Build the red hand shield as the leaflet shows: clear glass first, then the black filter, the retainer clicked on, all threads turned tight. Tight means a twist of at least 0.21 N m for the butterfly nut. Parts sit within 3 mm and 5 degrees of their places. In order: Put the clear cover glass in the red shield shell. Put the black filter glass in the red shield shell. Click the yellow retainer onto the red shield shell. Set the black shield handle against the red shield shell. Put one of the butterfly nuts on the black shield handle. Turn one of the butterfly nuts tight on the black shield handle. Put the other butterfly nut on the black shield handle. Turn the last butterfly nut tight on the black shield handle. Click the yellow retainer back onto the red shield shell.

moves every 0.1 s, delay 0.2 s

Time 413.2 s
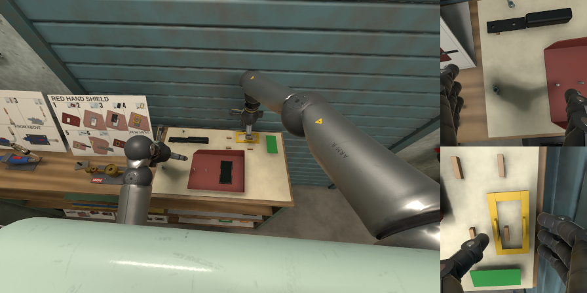C558 R532670384500600502503498600062t500459645i523538647m500539647r477539647e547569314 L445651338502589545597509477126t500576645i523426647m500426647r477426647e440633228 E504557

R501499497
R504508495500501500500
R508520493
R507524493500501500500
R504520496
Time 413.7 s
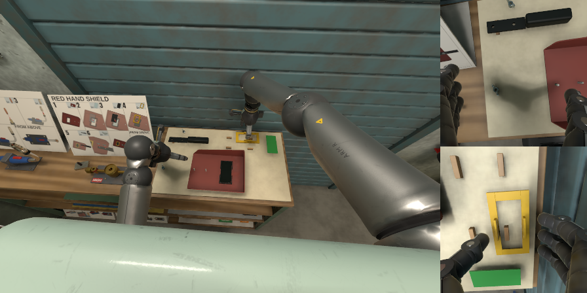C558 R532672384500600502503498600062t500459645i523538647m500539647r477539647e547570314 L445651338502589545597509477126t500576645i523426647m500426647r477426647e441633228 E504557

R501511497501500500500
hold
hold
hold
Rt500503500i500497500m500497500r500497500
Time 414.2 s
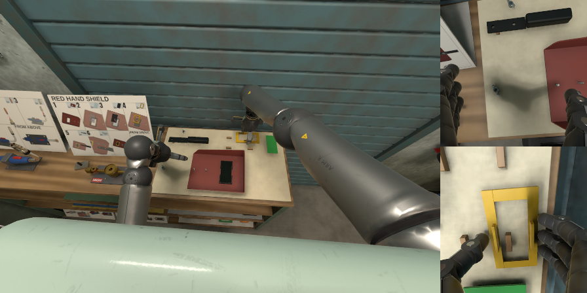C558 R534681383500600502504498600062t500459645i523538647m500539647r477539647e544577311 L445651338502589545597509477126t500576645i523426647m500426647r477426647e441633228 E504557

Rt500506500i500494500m500494500r500494500
Rt500509500i500491500m500490500r500491500
Rt500511500i500495500m500490500r500490500
Rt500505500i500495500m500494500r500495500
Rt500502499i500499500m500498499r500499500
Rt500505498i500498499m500497498r500498499
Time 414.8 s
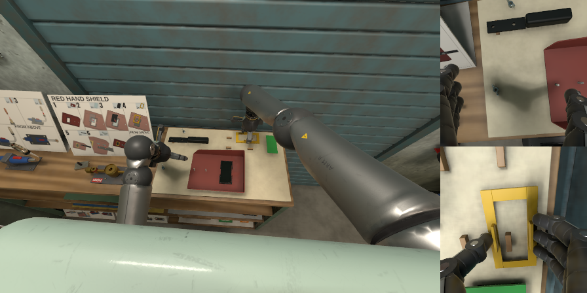C558 R534681383500600502504498600049t500465646i523531647m500532647r477532647e544577311 L445651338502589545597509477126t500576645i523426647m500426647r477426647e440633228 E504557

Rt500509498i500497499m500495499r500497499
Rt500511498i500496499r500496499
Rm500494499
Rr500495499
Rt500509498
hold
R501495497e504495503
R501486497e513484508
R500477496e523474512
R497469491e534468513
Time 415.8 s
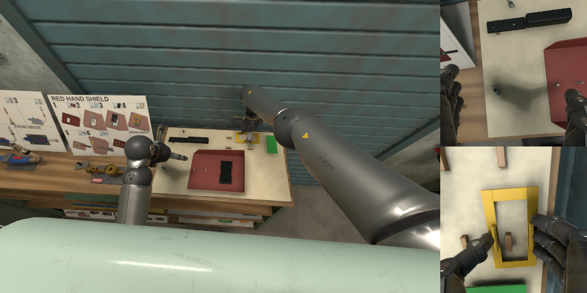C558 R534680382500600502504498600048t500466645i523530646m500532647r477531646e544577311 L445651338502589545597509477126t500576645i523426647m500426647r477426647e441633228 E504557

R491469484499495500500e534469509
R484475477499485500500
R478487470499477500500
R476494468499473500500
R476498467499473500500
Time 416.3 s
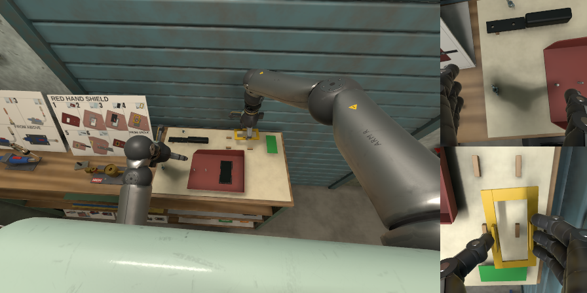C558 R530667377500600502494498600048t500466645i523530646m500532647r477531646e561560317 L445651338502589545597509477126t500576645i523426647m500426647r477426647e440633228 E504557

R476499467499473500500
R476500468499473500500
R476500468499473501500e494493502
R476499468499474501500e493491501
R476499468499474500500e489493501
